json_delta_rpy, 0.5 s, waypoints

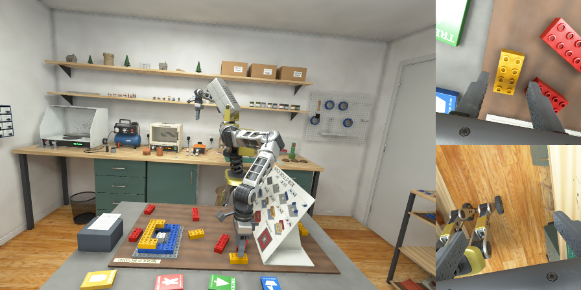R 297 -358 1283, 0 0 -100, 0 -100 0, 110. L 33 678 884, 0 0 -100, 5 -100 0, 48. Base. Camera 157 1318 1379, -3 -98 -18, -100 1 7

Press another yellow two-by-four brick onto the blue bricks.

{"left": {"position": {"x": -0.3, "y": 0.8, "z": -35.3}, "rotation": {"roll": 0.0, "pitch": 0.0, "yaw": -0.1}}, "base": {"forward": -0.1, "left": 0.0, "turn_left": 0.0}}
